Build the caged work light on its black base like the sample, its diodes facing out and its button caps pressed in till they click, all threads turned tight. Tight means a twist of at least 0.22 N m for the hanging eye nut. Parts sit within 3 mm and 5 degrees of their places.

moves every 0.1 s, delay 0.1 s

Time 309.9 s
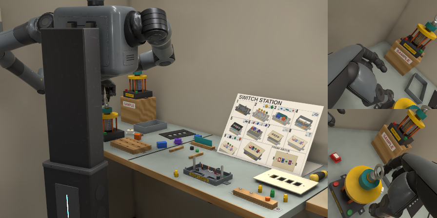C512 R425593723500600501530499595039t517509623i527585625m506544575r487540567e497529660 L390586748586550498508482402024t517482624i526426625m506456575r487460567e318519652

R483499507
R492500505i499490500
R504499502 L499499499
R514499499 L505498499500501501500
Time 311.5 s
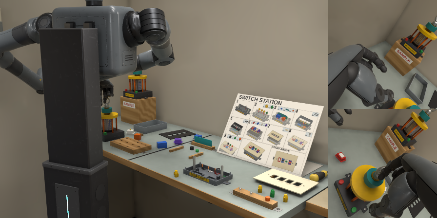C512 R421593720500600500526500597035t517509623i526577625m506544575r487540567e497529660 L388586748587550498508481402024t517482624i526426625m506456575r487460567e318519652

R501500513i501506500
R507500513i501507500 L503500501
R511500510i501508500
R513500507i501508500
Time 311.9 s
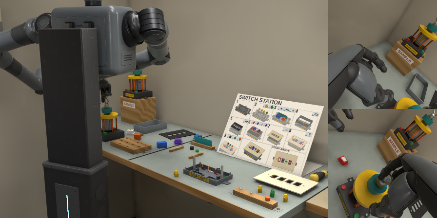C512 R420593725500600500525500597036t517509623i527580625m506544575r487540567e496528661 L388586748587550498509481402024t517482624i526426625m506456575r487460567e318519652

R514500502i501507499 L502500500
R514500498
R512500494i500503500
R510500491e510498499
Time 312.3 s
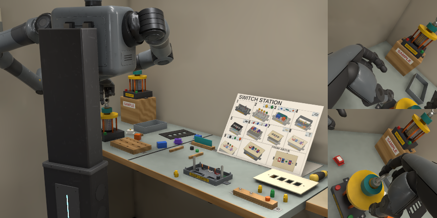C512 R425593725500600500525500597041t517509623i527588624m506544575r487540567e500529660 L388586748587550498509481402024t517482624i526426625m506456575r487460567e318519652

R505500489i500498501 L500499499
R500500488i500495500
R498500490i499493500
R496500492i499491500
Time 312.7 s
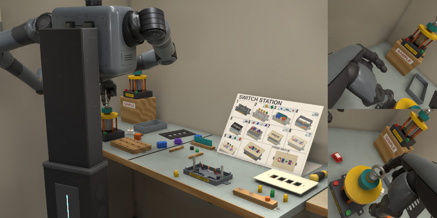C512 R426593721500600500526500597043t517509623i528591624m506544575r487540567e502529660 L388586748587550498509481402024t517482624i526426625m506456575r487460567e318519652

R496500494i499490501
R495500495i499490501
Ri499490501
Ri499491500 L498500499
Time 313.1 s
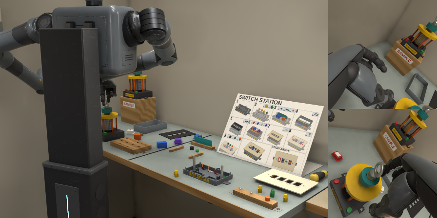C512 R426593720500600500527500596040t517509623i527586625m506544575r487540567e502529659 L389586748586550498508481402024t517482624i526426625m506456575r487460567e318519652

Ri499493500
hold
Ri500498500
hold
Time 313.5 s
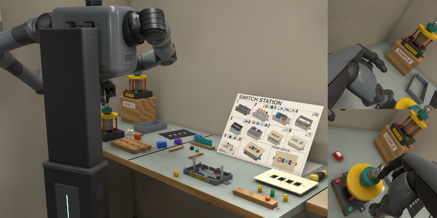C512 R425593720500600500527500596036t517509623i526579625m506544575r487540567e502529659 L388586748587550498509481402024t517482624i526426625m506456575r487460567e318519652

Ri500501500 L501500500
R496500499i500502500
R492500498i500503500
R488499499i500503500
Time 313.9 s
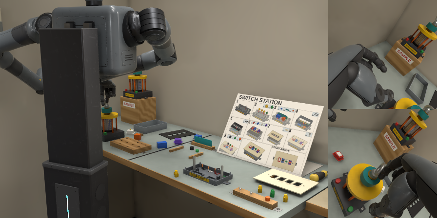C512 R425593720500600500526500596037t517509623i527580625m506544575r487540567e501529660 L388586748586550498509481402024t517482624i526426625m506456575r487460567e318519652

R487499502i500503500
R489500506i501504500
R492500509i501505499 L499500501
R496500511i501506499
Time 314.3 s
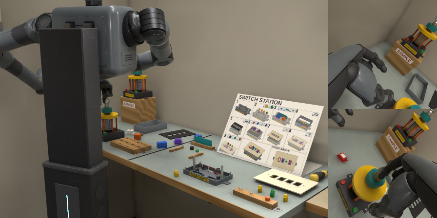C512 R420593720500600500526500597037t517509623i527580625m506544575r487540567e496529660 L388586748587550498509481402024t517482624i526426625m506456575r487460567e318519652

R500500512
R505500511i501507500
R508500509
R510500507
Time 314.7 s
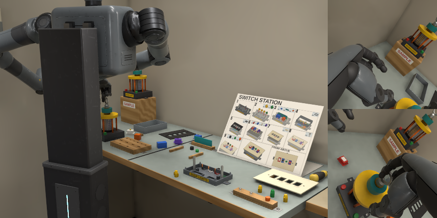C512 R420593724500600500525500597039t517509623i527584624m506544575r487540567e495529661 L388586748587550498509481402024t517482624i526426625m506456575r487460567e318519652

R512500505e507496501
R512500502
R510500500
R507500499i500500501
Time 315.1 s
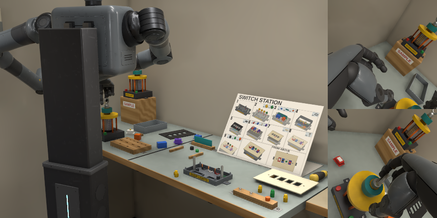C512 R424593726500600500525500597040t517509623i527587625m506544575r487540567e498528661 L388586748587550498509481402024t517482624i526426625m506456575r487460567e318519652

R506500499
Ri500498501
R503500499
Ri500497500
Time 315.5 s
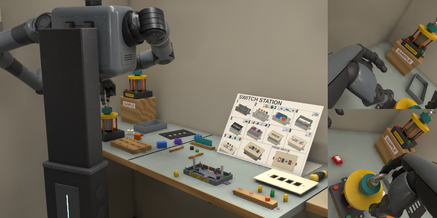C512 R425593726500600500525500597040t517509623i527587626m506544575r487540567e499528660 L388586748587550498509481402024t517482624i526426625m506456575r487460567e318519652

hold
Ri500496499
hold
Ri500496499
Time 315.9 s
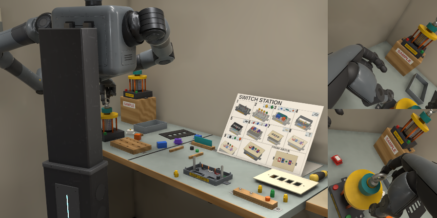C512 R425593726500600500525500597040t517509623i527585625m506544575r487540567e500528660 L388586748587550498509481402024t517482624i526426625m506456575r487460567e318519652

hold
Ri500497500
hold
hold
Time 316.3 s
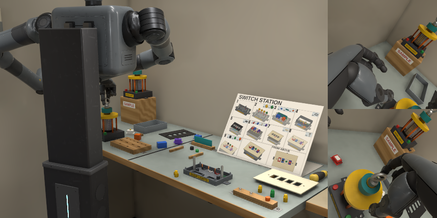C512 R425593726500600500525500597039t517509623i527584625m506544575r487540567e500528660 L388586748587550498509481402024t517482624i526426625m506456575r487460567e318519652

R503499496
R505499492
R504500490
R503499490i500496501
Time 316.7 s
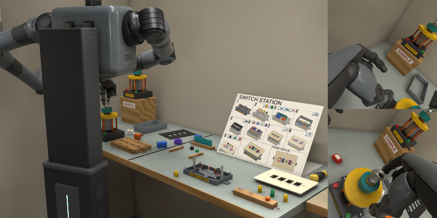C512 R426593724500600500525500597040t517509623i527586625m506544575r487540567e501528660 L388586749587550498509481402024t517482624i526426625m506456575r487460567e318519652

R501499490
R498499490i499493501
R497500492i499491500
R497500495
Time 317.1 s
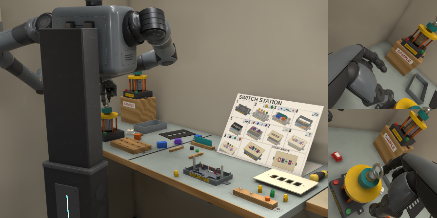C512 R427593721500600500526500596042t517509623i527590625m506544575r487540567e502529659 L388586749586550498509481402024t517482624i526426625m506456575r487460567e318519652

Ri499488500
Ri499487500
R497499495i499487499
R495499494i499486499
R493499493i499485499
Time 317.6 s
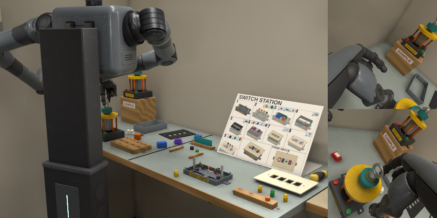C512 R426593721500600500527500596041t517509623i527589625m506544575r487540567e502529659 L388586749587550498509481402024t517482624i526426625m506456575r487460567e318519652

Ri499484499
R494499493
Ri499483499
Ri498482499
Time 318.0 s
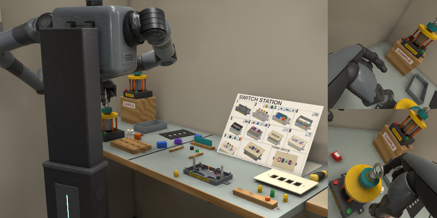C512 R426593721500600500527500596041t517509623i527588624m506544575r487540567e501529659 L388587749586550498509481402024t517482624i526426625m506456575r487460567e318519652

hold
R496499495i498481499
R499499498i498480499
R502498502
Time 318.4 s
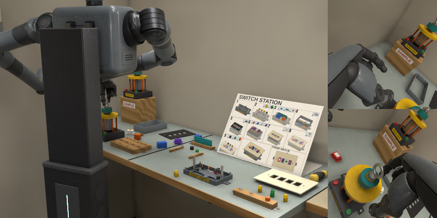C512 R427593722500600500527500596039t517509623i527585625m506544575r487540567e502529659 L388587749586550498509481402024t517482624i526426625m506456575r487460567e318519652

R503497506i498482499
R503491508i499486499e501492504
R502484507i499491499
R501477503i500497499
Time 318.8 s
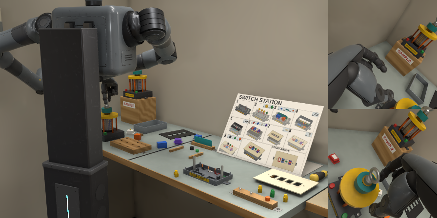C512 R428590726500600500526500597032t517509623i526570624m506544575r487540567e502527661 L388586748587550498509481402024t517482624i526426625m506456575r487460567e318519652

R500473498i500502500
R497474488i501512501
R493479475i501513501e506494501
R491483465i501510500e505497500
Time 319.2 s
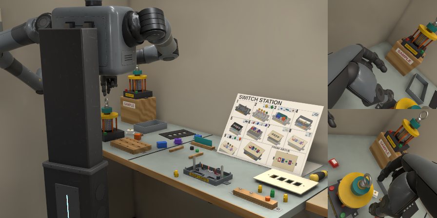C512 R426579720500600500526500597036t517509623i526579625m506544575r487540567e505523661 L388586748587550498509481402024t517482624i526426625m506456575r487460567e318519652

R490483460e503500499
R490484462i500502500e501501499
R491486469e499501500
R493490477e497500501
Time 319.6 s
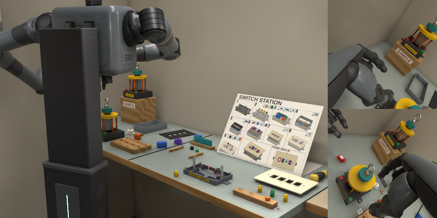C512 R423572704500600501526499597039t517509623i527584625m506544575r487540567e506524661 L388586748587550498509481402024t517482624i526426625m506456575r487460567e318519652

R496494485
R498497492
hold
hold
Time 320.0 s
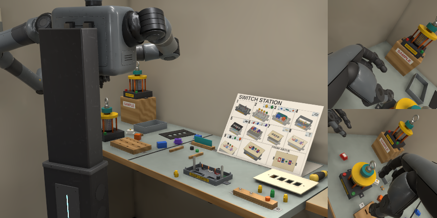C512 R422571700500600500526500597039t517509623i527584625m506544575r487540567e506524661 L388586748587550498509481402024t517482624i526426625m506456575r487460567e318519652

R500500499
hold
hold
R500500500
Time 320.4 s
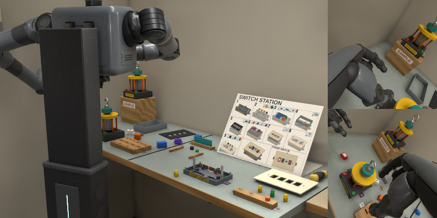C512 R421571700500600500526500597039t517509623i527584625m506544575r487540567e506524661 L388586748587550498509481402024t517482624i526426625m506456575r487460567e318519652

hold
hold
hold
hold
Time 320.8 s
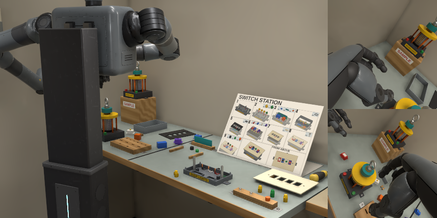C512 R421571700500600500526500597039t517509623i527584625m506544575r487540567e506524661 L388586748587550498509481402024t517482624i526426625m506456575r487460567e318519652

done
